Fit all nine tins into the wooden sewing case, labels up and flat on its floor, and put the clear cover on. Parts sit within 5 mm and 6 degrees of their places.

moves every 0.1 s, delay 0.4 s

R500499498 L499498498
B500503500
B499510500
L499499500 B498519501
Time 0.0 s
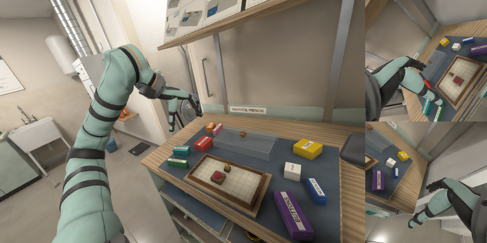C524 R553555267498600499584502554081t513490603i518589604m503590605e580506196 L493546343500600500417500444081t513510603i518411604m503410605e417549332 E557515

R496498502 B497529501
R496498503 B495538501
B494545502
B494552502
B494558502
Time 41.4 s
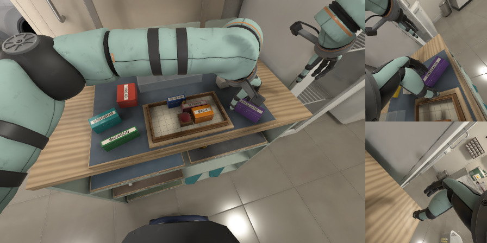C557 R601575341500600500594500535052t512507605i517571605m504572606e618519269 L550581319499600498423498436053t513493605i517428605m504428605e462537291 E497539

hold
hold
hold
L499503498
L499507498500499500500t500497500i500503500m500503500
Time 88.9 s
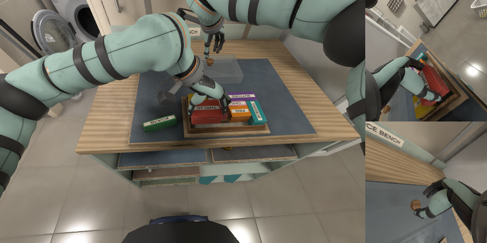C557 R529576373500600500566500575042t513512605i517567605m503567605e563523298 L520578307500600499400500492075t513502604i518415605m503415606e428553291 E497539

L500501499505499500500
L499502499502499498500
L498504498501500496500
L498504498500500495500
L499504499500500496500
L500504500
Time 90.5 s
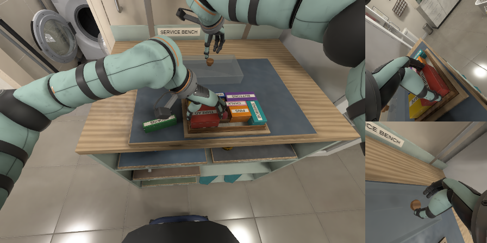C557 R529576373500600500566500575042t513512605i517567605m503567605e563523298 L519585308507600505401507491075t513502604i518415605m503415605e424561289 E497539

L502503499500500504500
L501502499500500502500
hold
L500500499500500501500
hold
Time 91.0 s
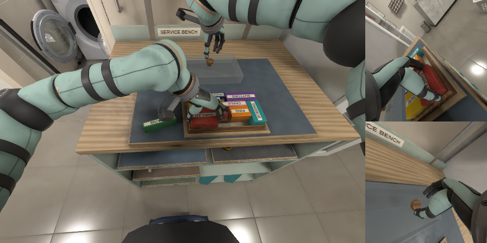C557 R529576373500600500566500575042t513512605i517567605m503567605e563523298 L520588308501600505400502491075t513502604i518415605m503415605e426559290 E497539

Lt501484501i500510502
Lt501492501i500505501m500502500
L499500499t500501500i500499500m500499500
L499499499
L499499499t500501500i500499500m500498500
Lt500502500i500499500m500497500
Lt500503500i500498500m500496500
L499495499m500495500
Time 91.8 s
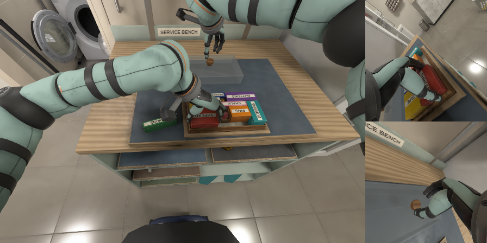C557 R529576373500600500566500575042t513512605i517567605m503567605e563523298 L519588308500600505400501491077t513504604i518413605m504415605e427559290 E497539

L499489499500499500500m500499500
L498483498500494500500t500492500m500499500
L495480498500488500500t500487500
L492483498500485499500t500488500
L489487498500484499500t500490500
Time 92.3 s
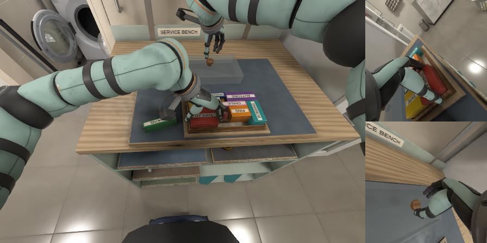C557 R529576373500600500566500575042t513512605i517567605m503567605e563523298 L519586308500600505400500491081t513507604i518412604m504411605e426558290 E497539

L487492498499483499500t500488500
L486496499499482499500t500496500i500504501m500502500
L486499499500482500500t500491499i500510502m500507500
L487501498500483500500t500496500i500504500m500505500
L487503498499483499500i500505499m500508500
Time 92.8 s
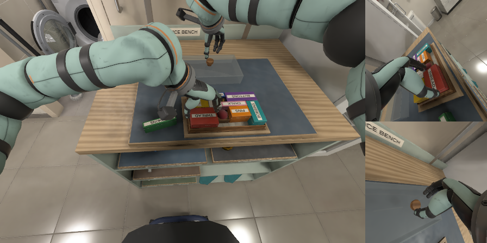C557 R529576373500600500566500575042t513512605i517567605m503567605e563523298 L514579307500600504407502463066t513490605i518412605m504411605e421550289 E497539

L486505498499483499500m500511500
L486505498500482500500i500503498m500512500
L487504498500482500500i500506499m500512500
L487502498499483500500i500509500m500512500
L487500497499483500500i500511500m500505500
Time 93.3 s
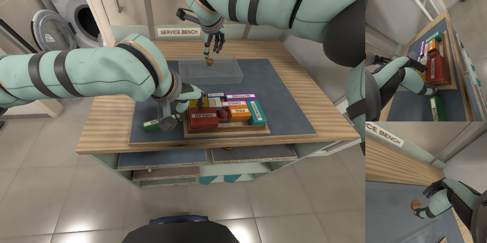C557 R529576373500600500566500575042t513512605i517567605m503567605e563523298 L506581307501600503425502434049t513484605i517424607m504422605e415546287 E497539

L487499498500483500500i500504500m500505500
L486499498500482500500i500505500
L486499498499482500500t500495499i500503499m500503499
L487499498499483501500t499500500m500501500
L487498498500483501500t500501500i500501500
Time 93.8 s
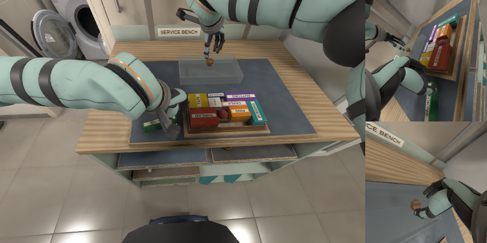C557 R529576373500600500566500575042t513512605i517567605m503567605e563523298 L499583306500600502451502413036t513484605i517435606m504436605e412541285 E497539

L487497498500482500500t500502500
L487497498500482500500
L487497498499483500500
L487498498499483500500
L486498498500483501500
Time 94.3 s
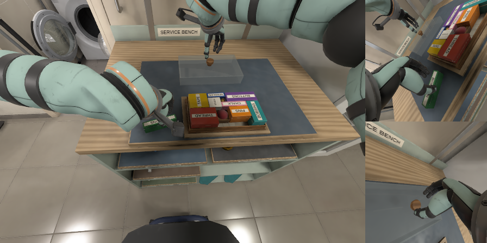C557 R529576373500600500566500575042t513512605i517567605m503567605e563523298 L491583305500600502483502401033t513483605i517438605m504438605e412534284 E497539

L487497498500482501500
L489497499500482500500e506488499
L492497499500485500500e506493500
L495498498499489501500
L498498498499493501500
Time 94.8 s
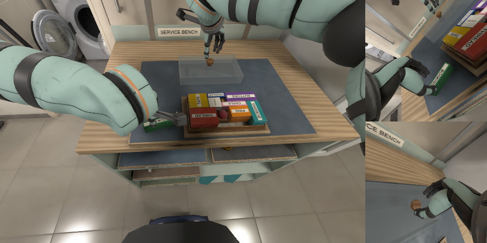C557 R529576373500600500566500575042t513512605i517567605m503567605e563523298 L483582305500600501517501401033t513483604i517438605m504438605e414525283 E497539

hold
hold
L500499499
hold
hold
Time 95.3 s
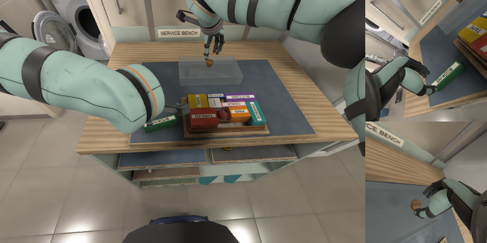C556 R529577374500600500566500575042t513512605i517567605m503567605e563524298 L481582305499600500535500406033t513483604i517438605m504438605e416521283 E497539

L501499499
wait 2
L500499499
L500503498
L500508498t500497500i500503500m500503500
L500512499501500499500t500495500i500506500m500505500
L499515499t500495500m500505500
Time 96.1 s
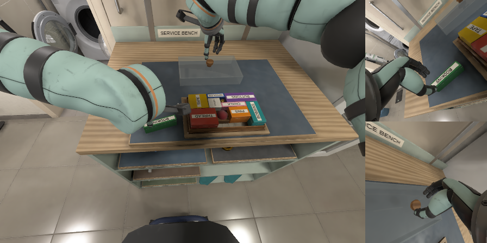C556 R529577374500600500566500575042t513512605i517567605m503567605e563523298 L481583305499600500535500406033t513483604i517438605m504438605e417522283 E497539

L499511499t500496500i500506500m500505500
L500506499t500496500i500506500m500505500
Lt500496500i500506500m500505500
Lt500496500i500506500m500505500
L500499498t500501500i500501500m500506500
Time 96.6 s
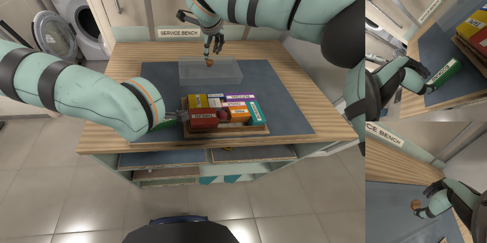C556 R529577374500600500566500575042t513512605i517567605m503567605e563523298 L480589305500600500535500406023t513479604i517444605m504443605e417526285 E497539

Lt500495499i500504499m500502499
Lt501488497i500508497m500502498
L501499499t501483495i500510496m500503498
Lm500504498
Lt501484495i499511496m500505498
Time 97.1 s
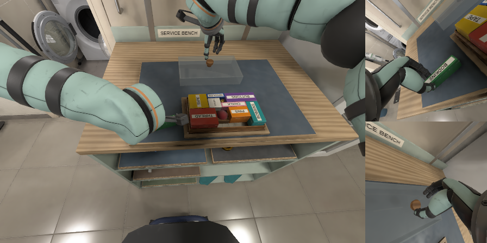C556 R529577374500600500566500575042t513512605i517567605m503567605e563523298 L480590305500600500535500406017t513478605i517449606m504449606e417527285 E497539

Lm500506498
hold
L500498499
hold
hold
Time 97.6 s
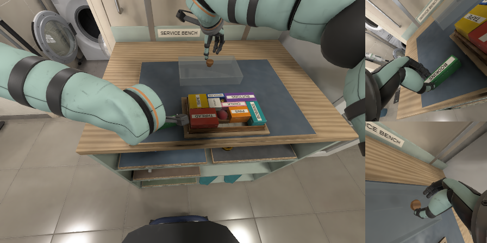C556 R529577374500600500566500575042t513512605i517567605m503567605e563523298 L481591305500600500535500406014t513476604i518449605m504449605e417527285 E497539

L501491499
L504482499500501500500
L512475499500503500500
L521470500500504500500
L531470500500505500500e522488504
L539473500500505500500e531493507
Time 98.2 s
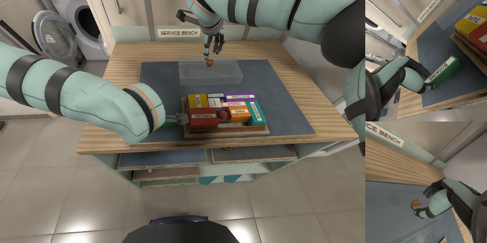C556 R529577374500600500566500575042t513512605i517567605m503567605e563523298 L481588305500600500534500406014t513476604i517449605m504449606e417524284 E497539

L543480501500505500500e537494507
L544486500500505499500e537497506
L545493499500506499500e537505507
L545497500501506499500e539509506
L544501501501505499500e537512505
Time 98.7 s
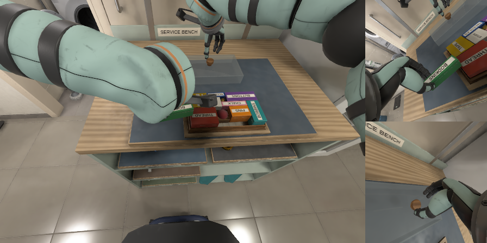C557 R529576373500600500566500575042t513512605i517567605m503567605e563523298 L496573305500600500527500404014t513476604i517449605m504449605e432516286 E497539

L543504500501506499500e536516504
L539507500501506499500e532518503
L533508500500505499500e527519502
L523509500500504499500
L513509499501503499500
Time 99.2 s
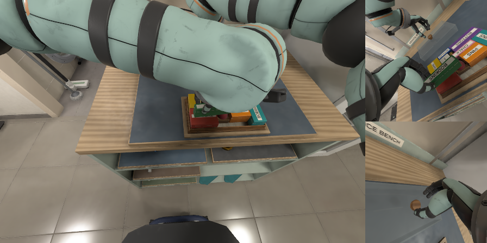C557 R529576373500600500566500575042t513512605i517567605m503567605e563523298 L521572306500600500517500401014t513476604i517449605m504449605e453519288 E497539

L505507499501502499500
L501502499
hold
hold
hold
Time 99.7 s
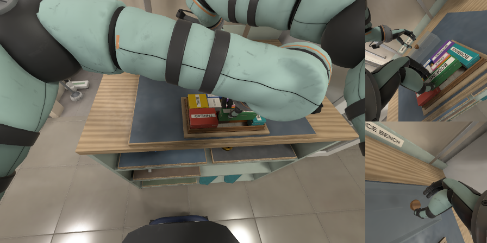C556 R529577373499600500566500575042t513512605i517567605m503567605e562523298 L535577307500600500509500400014t513476604i517449605m504449605e463525289 E497539

hold
L498499499
hold
L499498499
hold
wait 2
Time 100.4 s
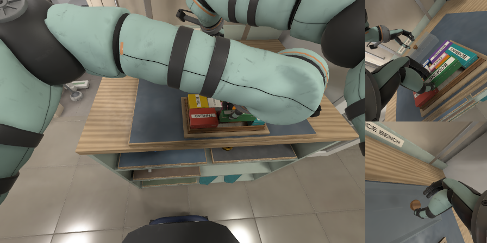C557 R529577373499600500566500575042t513512605i517567605m503567605e563523298 L535578307500600500508500400014t513476604i517449605m504449605e462526289 E497539

L499499499500501498500
L499501499500501497500
L499503499
L499503498
L499503498
L499504499
L500504499
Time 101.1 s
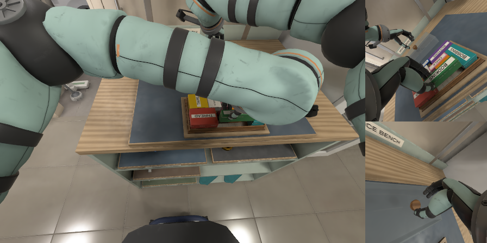C556 R529577373500600500566500575042t513512605i517567605m503567605e563523298 L535578307503600500508500400014t513476604i517449605m504449605e461527290 E497539

L499504500
L499504500
L499504500
L499504499
L499504499
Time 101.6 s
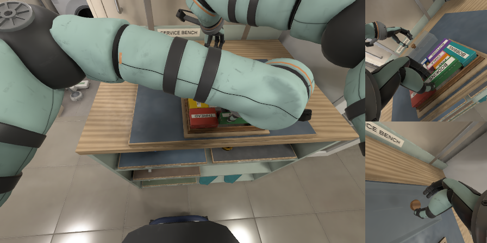C556 R529577373500600500566500575042t513512605i517567605m503567605e563523298 L535581307503600500508500400014t513476604i517449605m504449605e461529290 E497539

L500504499
L500504499
L499503499
L499503498
L499504498
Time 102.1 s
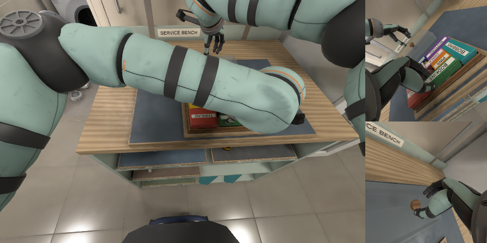C557 R529577373500600500566500575042t513512605i517567605m503567605e563523298 L535585308503600500508500400014t513476604i517449605m504449605e462531290 E497539

L499503499
L499501499
hold
hold
R499504499 L500498499t502486496i500509497m500504498
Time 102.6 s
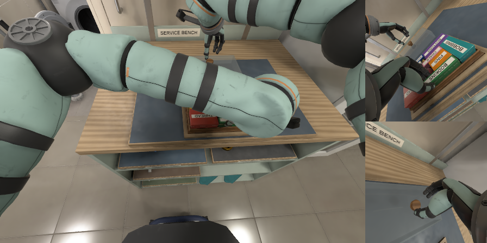C556 R529577373500600500566500575042t513512605i517567605m503567605e563523298 L535588307503600500508500400014t513476604i517449605m504449605e462532291 E497539

R499510498t500503500i500497500m500497500 L500498498t501494499i500504499m500502499
R500514498t500505500i500495500m500495500 Lt500501500i500499500m500499500
R500515498500501499500i500495500m500495500
R500512498t500505500i500495500m500495500 Lt500502500i500498500m500498500
R499507498500500500500t500505500i500495500m500495500 Lt500502500i500498500m500497500
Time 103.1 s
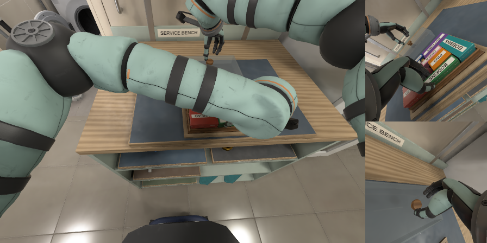C556 R529579373500600500566500575041t513513605i517566605m503566605e563525298 L535588307503600500508500400015t513476605i518449606m504449605e462532291 E497539

Rt500505500i500495500m500495500 Lt500503500i500496500m500495500
R500499499t500505500i500495500m500495500 Li500495500
R500499499t500501500i500494500m500495500 L499498499t500501500m500495501
Ri500499500m500495500 Lt500499500i499496500
Rt500506498i500497499m500499499 Li499496500m500496501
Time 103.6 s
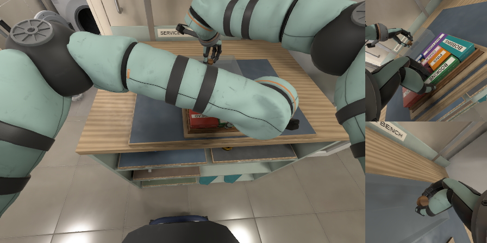C556 R529585373500600500566500575026t513520605i517558605m503558605e562528299 L535588307503600500508500400020t513480605i517447605m504447605e462532291 E497539

Rt501512497i500494498m500499498
Rt501513497i500493498m500498498
Rm500497499 Li500497501
Ri499492498 Lm501496501
Rm500496499 Li501497501
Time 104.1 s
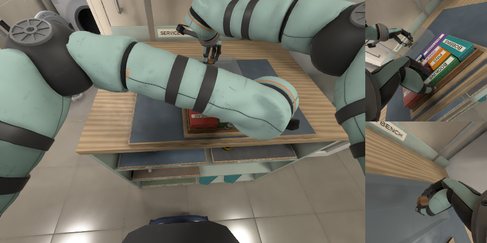C556 R529585373500600500566500575022t513521604i518556606m503556605e562528300 L535588307503600500508500400023t513480605i517444605m504444605e462532291 E497539

hold
Rt501512497
Lm500496502
hold
Rt501513497i500491498
hold
L500500500i500497501m499496501
hold
R500496499 L499496500
R500490497 L497490500
R500483490 L491484499i500497501m500499501
R501477480 L483480497i500499500m500501500
R503473468 L472479495i500501499m500502499e472490502
R505474456 L460481495e461492502
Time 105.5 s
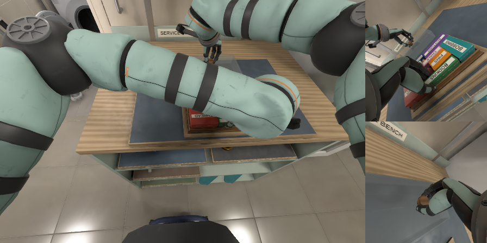C557 R529584373500600500566500575021t513522605i518556606m503555605e563527299 L534586307503600500508500400026t513480605i517442606m503441606e461531290 E497539

R506478449 L453484495499500501500e454493500
R506482447 L451486495
R506488446 L450488495
R506493445 L449489495
R506497448 L449491495
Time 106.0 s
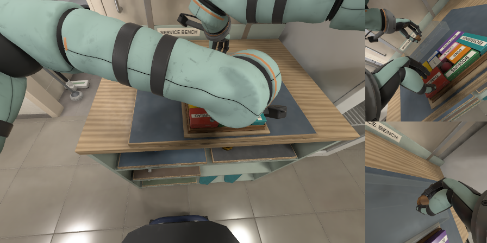C557 R531572354500600501566499575021t513522605i518556606m503555605e576513292 L517576305503600500507500400025t513479605i517442605m503442605e444523290 E497539

R506501454 L450492495500500502500e450506484
R504504465 L450493496
R503506477 L450495496
R501505486 L449496495
R500502494e501506503 L449496495
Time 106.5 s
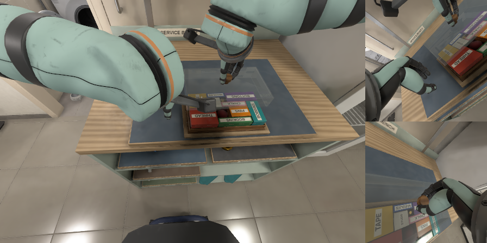C556 R535570327500600501566499575021t513522605i518556606m503555605e587505284 L490571303503600500507500400025t513479605i517442605m503442605e416522283 E497539

R500500498499500500500 L449497495499499502500
L450498496
L453497496
L458498495500500501500
L468499496
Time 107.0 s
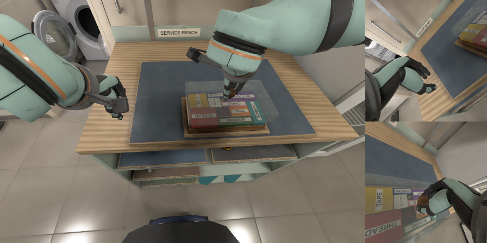C557 R536573320500600500566500575021t513522605i518556606m503555605e590506284 L462569300502600500508500400025t513479605i517442605m503442605e389525263 E497539

R501498499 L480499498
L490498499
L496498499500500501500
hold
hold
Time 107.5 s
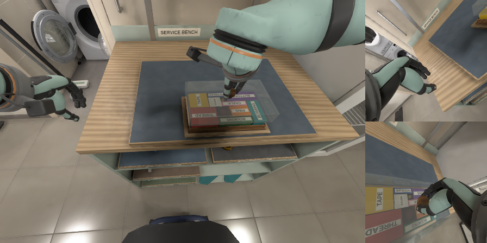C557 R536572320500600500566500575021t513522605i518556606m503555605e590506284 L442569299501600500507500400025t513479605i517442605m503442605e377526240 E497539

hold
hold
hold
L502499499
L503499499
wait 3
